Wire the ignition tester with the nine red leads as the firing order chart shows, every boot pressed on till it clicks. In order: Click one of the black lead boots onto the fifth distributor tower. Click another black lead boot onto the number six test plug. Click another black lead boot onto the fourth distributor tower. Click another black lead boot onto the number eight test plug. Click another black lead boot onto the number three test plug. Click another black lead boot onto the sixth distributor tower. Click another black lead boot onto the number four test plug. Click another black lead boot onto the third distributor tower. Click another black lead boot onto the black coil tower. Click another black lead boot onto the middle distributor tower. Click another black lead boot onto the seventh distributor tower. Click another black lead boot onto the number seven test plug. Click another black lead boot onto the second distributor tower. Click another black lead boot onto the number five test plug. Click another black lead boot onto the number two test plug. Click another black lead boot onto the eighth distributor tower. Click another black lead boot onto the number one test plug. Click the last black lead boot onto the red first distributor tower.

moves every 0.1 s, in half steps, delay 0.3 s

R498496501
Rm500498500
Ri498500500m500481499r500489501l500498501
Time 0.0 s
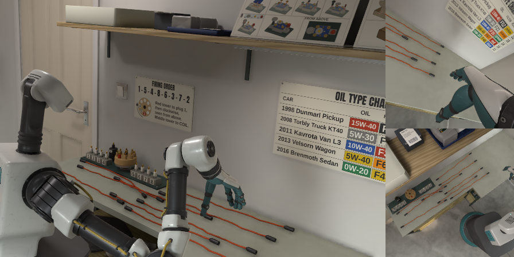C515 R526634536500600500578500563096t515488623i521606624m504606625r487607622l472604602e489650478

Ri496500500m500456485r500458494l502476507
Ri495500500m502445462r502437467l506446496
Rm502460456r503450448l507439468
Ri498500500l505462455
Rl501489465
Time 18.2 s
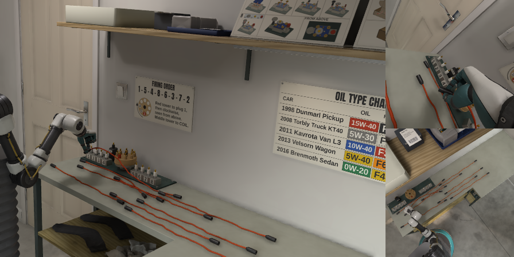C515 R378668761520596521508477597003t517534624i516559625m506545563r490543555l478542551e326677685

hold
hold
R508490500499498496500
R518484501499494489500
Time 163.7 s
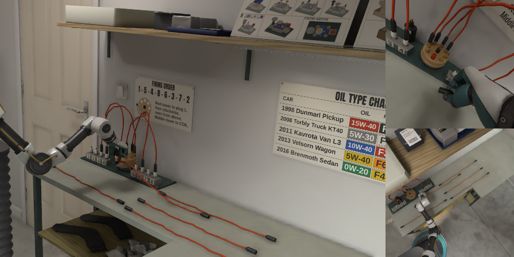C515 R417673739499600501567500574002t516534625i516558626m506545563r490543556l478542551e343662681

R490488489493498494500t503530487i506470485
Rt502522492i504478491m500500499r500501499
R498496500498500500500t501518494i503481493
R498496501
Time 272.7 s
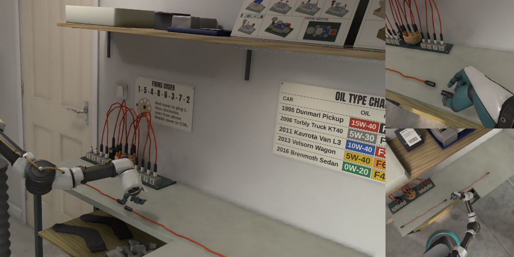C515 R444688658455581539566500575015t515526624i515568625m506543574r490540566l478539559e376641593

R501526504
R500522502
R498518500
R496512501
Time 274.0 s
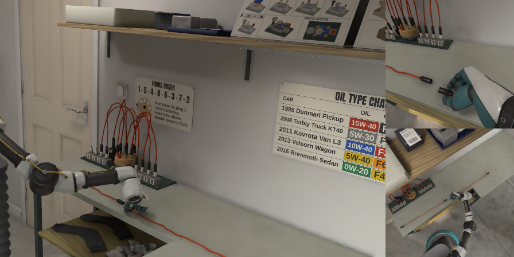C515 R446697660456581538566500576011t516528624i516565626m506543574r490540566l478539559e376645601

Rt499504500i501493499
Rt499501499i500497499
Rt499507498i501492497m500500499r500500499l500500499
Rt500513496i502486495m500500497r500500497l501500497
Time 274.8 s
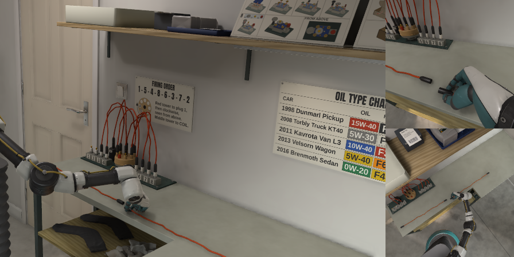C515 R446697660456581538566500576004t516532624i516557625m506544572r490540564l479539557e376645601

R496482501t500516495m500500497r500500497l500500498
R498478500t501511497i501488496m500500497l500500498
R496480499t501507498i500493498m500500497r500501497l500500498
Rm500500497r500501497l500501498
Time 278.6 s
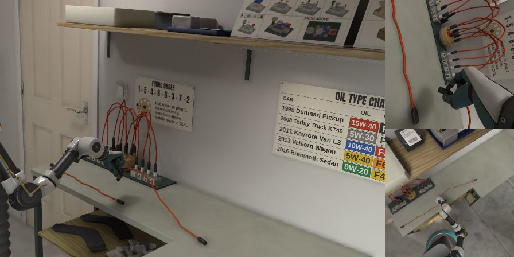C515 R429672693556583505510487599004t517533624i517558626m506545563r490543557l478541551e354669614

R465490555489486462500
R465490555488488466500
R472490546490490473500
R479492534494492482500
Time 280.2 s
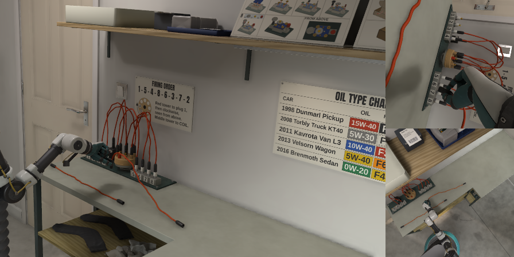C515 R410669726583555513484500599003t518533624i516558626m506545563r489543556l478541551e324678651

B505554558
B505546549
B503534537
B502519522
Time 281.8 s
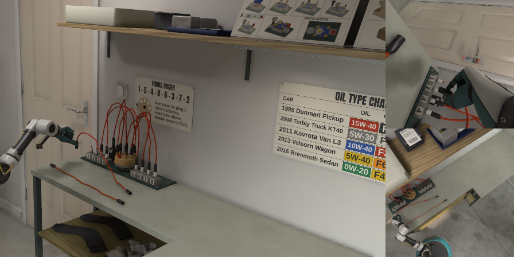C515 R356669786576554535458500591004t517533624i516557626m506545563r489543556l478541551e292678692

hold
hold
R504492509
R511486523t498516494
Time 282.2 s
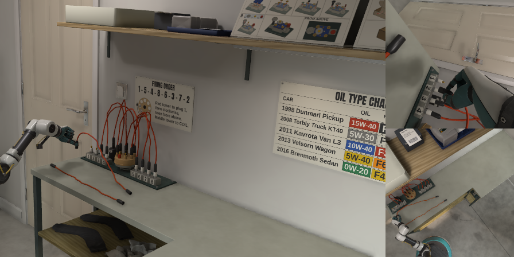C515 R356669786576554535458501591004t517533624i516557626m506545563r489543556l478541551e292678692

R525480548
R537482565
R554492572
R564506564t500520493i504479491
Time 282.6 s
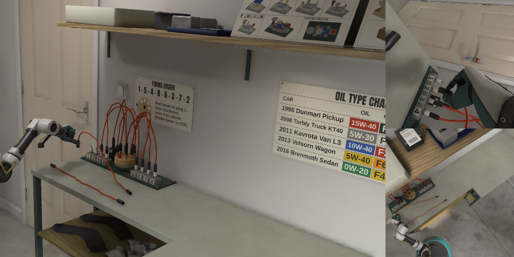C515 R357668789576554535458500591004t517533624i516557626m506545563r489543556l478541551e293677694

R562512549502498500500t501523492i505476489
R552512532t501527489i505472486
R538510520t502530487i506470484
R526506513t503533485i507467482
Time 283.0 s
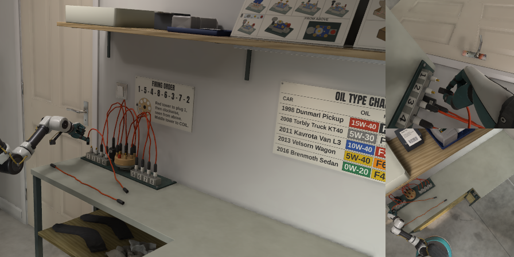C515 R369668803576555535458501591003t516533624i516557626m506545563r489543556l478541551e302671704

R516502508t502526489i505473487r500500499l500501499
R509500504t500518494i503481492m500500499
Rt500516495i503483493
hold
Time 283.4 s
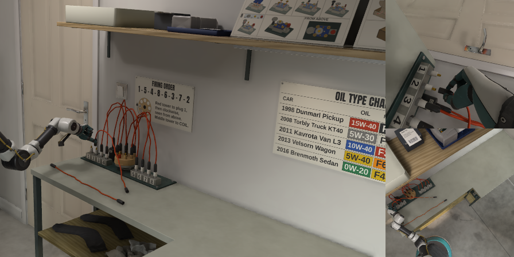C515 R376670807576555536457500590003t516533624i516557626m506545563r489543556l478541551e309667707

hold
hold
hold
R497502497503500497500
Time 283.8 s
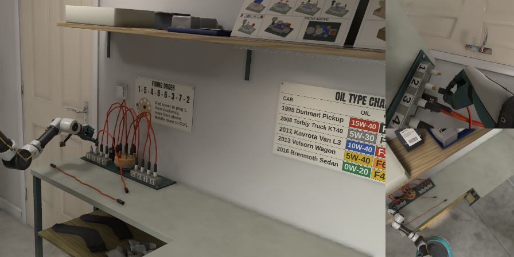C515 R377671807576554536457500590004t515532624i516557625m506545562r490543555l478542550e310667707

R495508497506502493500
R495512497507502496500
R495514497509500498500
R499512496510500502500
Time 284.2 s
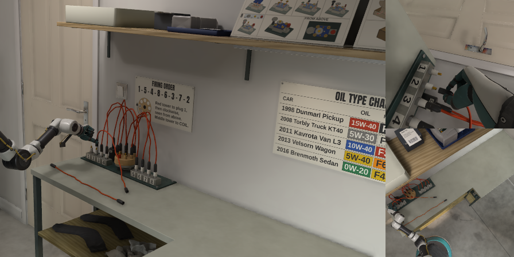C515 R377671807576553536457499590004t515532624i516557625m506545562r490543555l478542550e310667707

R500512494511500505500t501518494i503484494m500500501
Rt502520493i503482493
R499506496t503523492i504479491l501500501
Rt505526490i505475488
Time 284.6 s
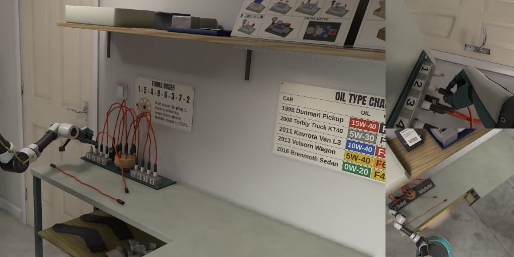C515 R377674807577550539458494591004t515532624i516557625m506545562r490543555l478542550e309669704

Rt505529488i506472486
Rt505532485i506469483
R499508498501500502500t506535483i507466481
R499514496509500504500
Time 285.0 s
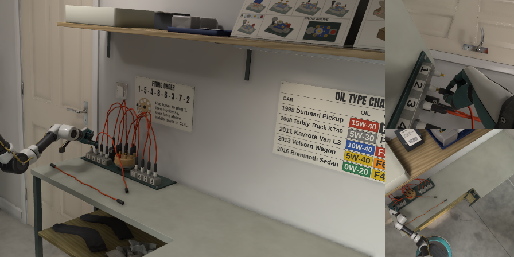C515 R377674806576550541458491590003t514533624i516557626m506545563r490543555l478542551e309670702

R500520492515500508500
R502524490515500508500
R502528492511500507500
R501534494507500506500
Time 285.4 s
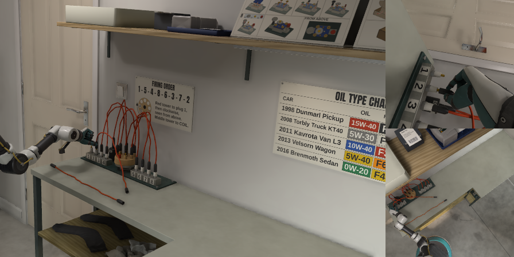C515 R377675806576549543458486590002t514534624i516557626m506545563r490543556l478542551e309670701

R501534494t508533484
Rt507532485i508465480
hold
R503524497495500503500
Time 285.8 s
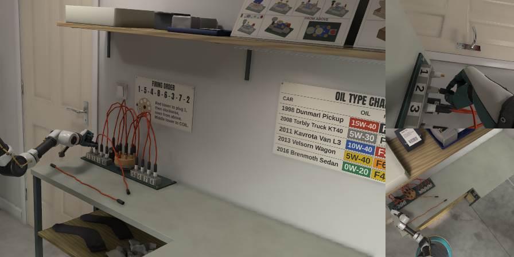C515 R377676806574547548459476588002t512535623i516558626m506545563r490543556l478542551e310672698

hold
hold
hold
R500512498488500499500
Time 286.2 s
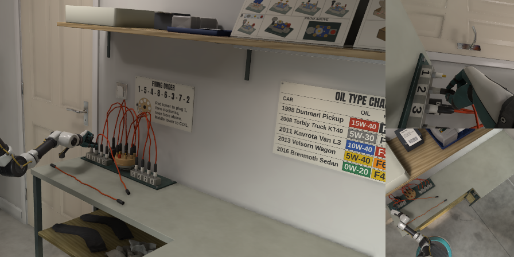C515 R377677806573548548459475588001t510537623i515559626m506545563r490543556l478542551e310672697

R498504500483500496500
R496496501481500495500
R496490501483502496500
R496490501488502497500
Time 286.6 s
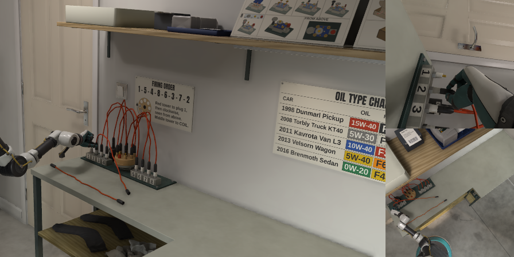C515 R377677806574548547458478588001t511537623i515559626m506545563r490543556l478542551e310672697

hold
Rt504525489i506471486m500500499
Rt503519493i504477490
Rt503523491i505473488
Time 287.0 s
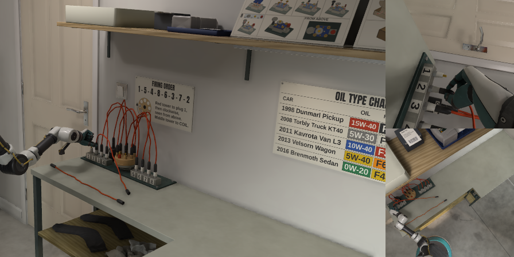C515 R377676806575551542458487590001t514535623i516558626m506545563r490543556l478542551e309671701

Rt504528487i505469484
R496498501t504531485i505466481
Rt502517494i502482493
Rt501500500i501501500
Rt501498500i501503500
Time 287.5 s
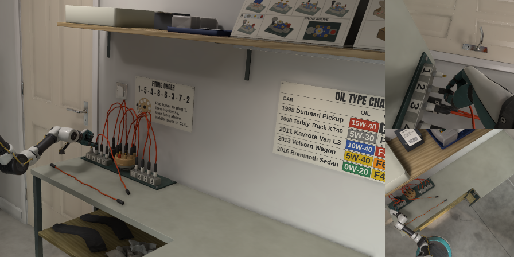C515 R377676806575551542459487590002t514535624i517558626m507545562r490543556l478542551e309671701

Rt501496500i501504500
Rt501494500i500508500m500500502r500499502l500499501
Rt501494500i499506500m500499506r501496503l501498505
R498496500t500497500r500499505l500499503
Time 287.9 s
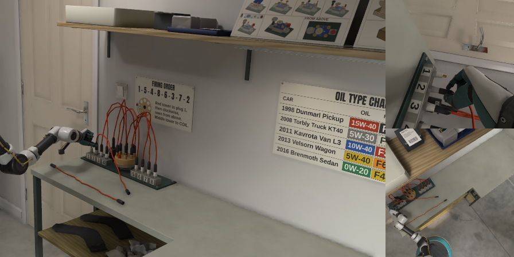C515 R377676806575551542459487590005t514532624i517560626m507545562r490543556l478542551e308671701

Ri498500499m500500506r500499503l501498506
R497496497m500500506r500501505
R493494496t500501501i499499500
R487488493m500499504r500501503l500500502
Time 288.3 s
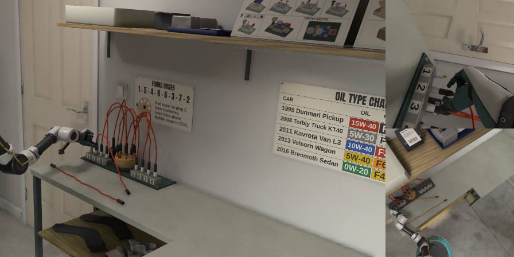C515 R376676807575551542458488590014t515527624i516567626m507544567r490540559l478541554e308670701

R478482488m500500502r500500502
R464474478t501499500i500501500
R446464468
R443460448500506502500r500499501
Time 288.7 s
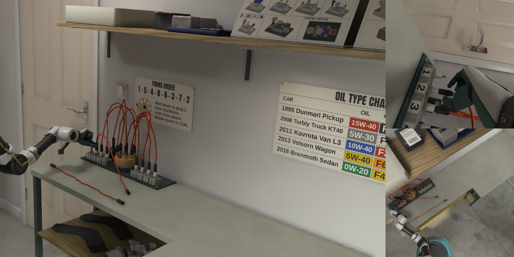C515 R376676806575551542458488590013t514527625i515566626m507544573r490541564l479539559e308671701

R457468427500516506500
R490480411501526511500
R528488406501530513500
R556494409501534513500
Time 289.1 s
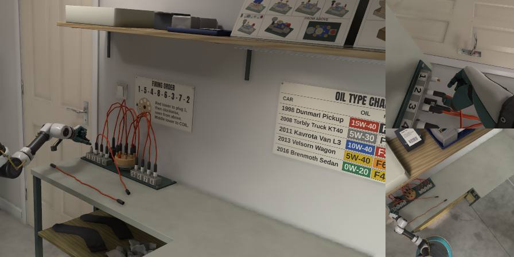C515 R367670800576551541459487591014t515526625i515567626m507544574r490541565l479539559e302674697

R569498416500536515500
R568500420500538515500
R565496424500540515500
R562496427500540515500
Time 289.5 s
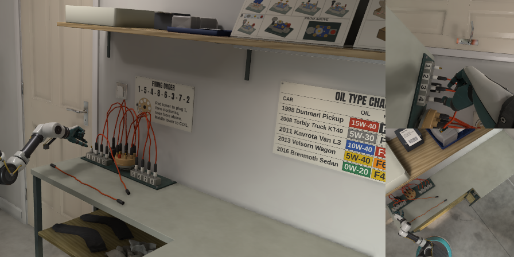C515 R371668782578557527478484596014t515526625i515567626m507544574r490540566l479539559e304677686

R561496431502538515500
R561498431502538515500
R559498432502538515500
R559498432500540515500
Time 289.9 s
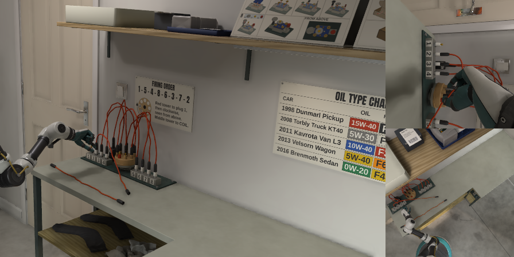C515 R384668766576565507506483598014t515526625i515567626m507544574r490540566l479539559e315675676

R558498434500540515500
R561498433500538515500
R561496431500538515500
R562498429500538515500
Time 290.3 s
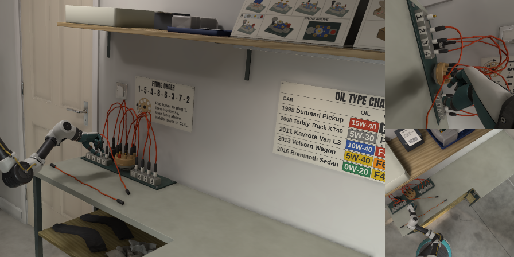C515 R396669751568573489533483593014t515526625i515567626m507544574r490540566l479539559e327669669

R564498428502538515500
R567498424502538515500
R570498421500538515500
R573500417500538515500
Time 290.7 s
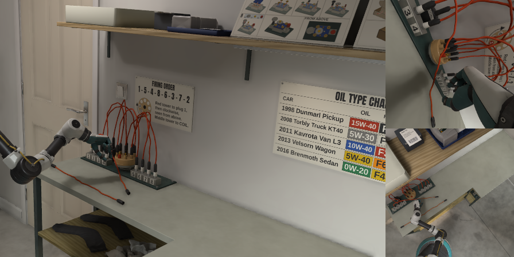C515 R408670737555579473558487581014t515526625i515567626m507544574r490540566l479539559e338661662

R576504414501536513500
R570518421501530513500
R559538430501526511500
R539550452500518506500
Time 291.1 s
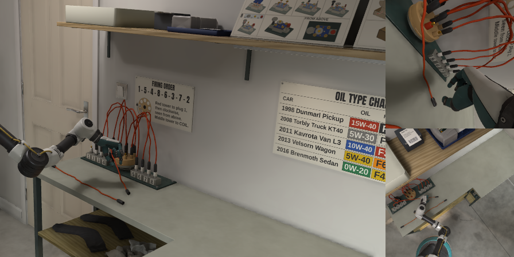C515 R422671721537585462578494563014t515526625i515567626m507544574r490540566l479539559e348649656

R519546476500510502500
R503530495
R498512500
R496500499500500500500
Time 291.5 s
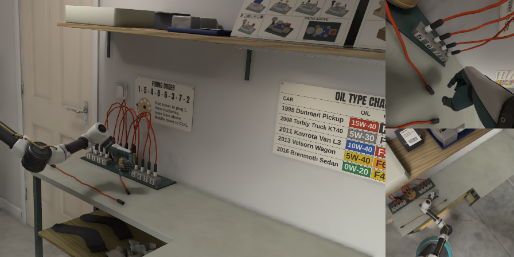C515 R434678707523587457588500547014t515526625i515567626m507544574r490540566l479539559e351644653

hold
hold
R500492502497500497500
R501486504493502496500
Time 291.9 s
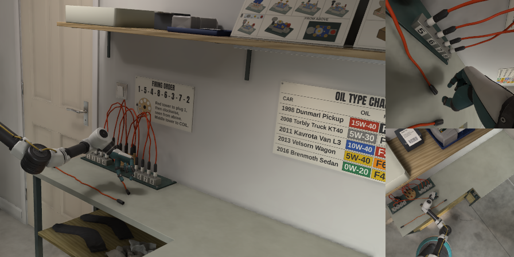C515 R435682706522587457589500546014t515526625i515567626m507544574r490540566l479539559e350646655

R502484507485504492500
R502486509478506488500
R500500508472508487500
R500514508470508486500
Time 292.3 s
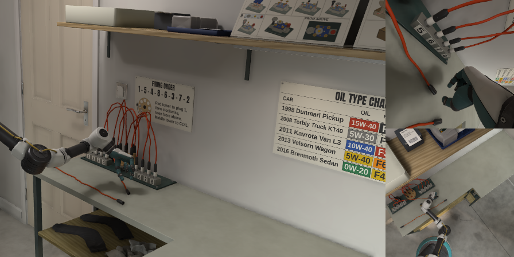C515 R435681707523586454589500545014t515526625i515567626m507544574r490540566l479539559e349647657

R499524506472506487500
R497528503474506487500
R496528501484504492500
R496526501
